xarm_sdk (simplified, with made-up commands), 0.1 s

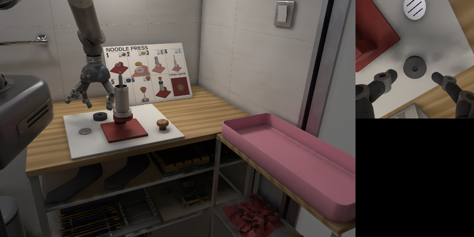R 752 0 76, 1 0 -100, 24 97 1, 68, tips 0 -47 175, 30 125 157, 0 45 178, -30 124 157. Base. Camera -340 -330 497, 92 0 -40, 1 -100 2
arm.set_servo_cartesian([752.0, 0.0, 76.3, 179.7, 0.5, 166.4])
arm.set_gripper_position(381)
arm.move_thumb(0.0, -47.0, 175.4)
arm.move_index(30.3, 124.8, 156.8)
arm.move_middle(0.0, 44.5, 177.8)
arm.move_ring(-30.3, 124.5, 156.6)
base.move(0.0, 0.0, 0.0)

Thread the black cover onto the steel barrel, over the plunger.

arm.set_servo_cartesian([753.0, 1.7, 67.2, 180.0, -0.2, 169.9])
arm.set_gripper_position(384)
arm.move_thumb(0.0, -47.4, 175.4)
arm.move_index(30.3, 124.4, 156.9)
arm.move_middle(0.0, 45.3, 177.7)
arm.move_ring(-30.3, 123.7, 157.1)
